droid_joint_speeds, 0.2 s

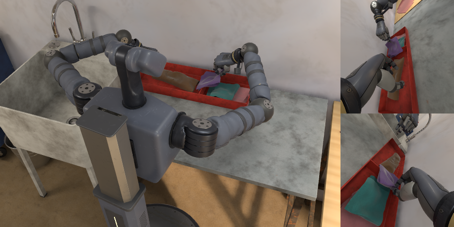R joints 72 23 -57 63 99 -72 -70, 655 -58 112, 24 18 -96, -11 98 15, 0, tips 15 40 123, 16 56 124, 7 45 63, -10 43 56, -22 42 51. L joints 88 68 -82 114 101 -55 -21, 497 212 152, 12 -4 -99, -46 89 -9, 24, tips 15 -20 124, 15 -74 125, 6 -43 74, -10 -40 66, -21 -39 59. Torso joints 606. Base. Camera -631 -555 1141, 62 38 -68, 48 -88 -6

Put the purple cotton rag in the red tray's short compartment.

[0.00, 0.10, -0.04, -0.01, 0.14, 0.01, -0.09, 1.00, 0.000, 0.000, 0.000, 0.000, 0.000, 0.000, 0.000, 0.000, 0.000, 0.000, 0.000, 0.000, 0.000, 0.000, 0.000, 0.00, 0.00, 0.00, 0.00, 0.00, 0.00, 0.00, 0.75, 0.000, 0.000, 0.000, 0.000, 0.000, 0.000, 0.000, 0.000, 0.000, 0.000, 0.000, 0.000, 0.000, 0.000, 0.000, 0.001, 0.000, 0.000, 0.00]
